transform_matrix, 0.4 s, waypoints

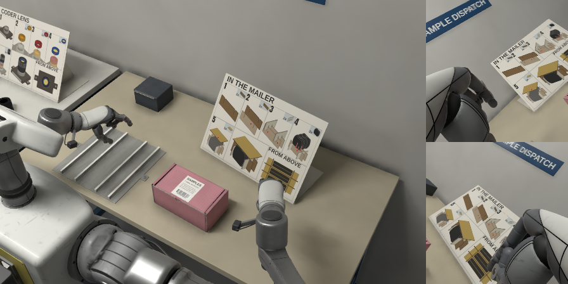R 555 -316 198, 45 21 -87, 79 37 50, 0, tips 22 47 87, 19 49 133, 6 47 80, -11 43 72. L 557 224 198, 45 -22 -86, -78 36 -50, 46, tips 12 -8 134, 16 -93 136, 6 -47 80, -11 -44 72. Base. Camera -270 -674 1257, 61 39 -68, 53 -85 -1
right matrix: -0.425 0.785 0.450 0.555 0.905 0.367 0.214 -0.316 0.003 0.499 -0.867 0.198; gripper: 0.000; thumb: 0.022 0.047 0.087; index: 0.019 0.049 0.133; middle: 0.006 0.047 0.080; ring: -0.011 0.043 0.072
left matrix: -0.424 -0.785 0.453 0.557 -0.906 0.364 -0.217 0.224 0.005 -0.502 -0.865 0.198; gripper: 0.046; thumb: 0.012 -0.008 0.134; index: 0.016 -0.093 0.136; middle: 0.006 -0.047 0.080; ring: -0.011 -0.044 0.072
base: 0.000 0.000 0.000

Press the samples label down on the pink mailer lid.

done
